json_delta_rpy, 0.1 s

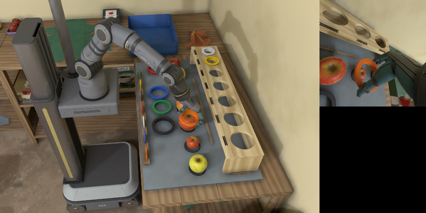R 483 -311 168, -11 8 -99, 83 -54 -14, 80, tips 13 -10 103, 18 83 106, 3 82 105. Base. Camera 281 -1105 1028, 7 71 -70, 100 -10 0

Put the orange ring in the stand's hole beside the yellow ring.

{"arm": {"position": {"x": 11.6, "y": 20.0, "z": 5.4}, "rotation": {"roll": -0.1, "pitch": 0.4, "yaw": -0.5}, "grip": 0.81}}
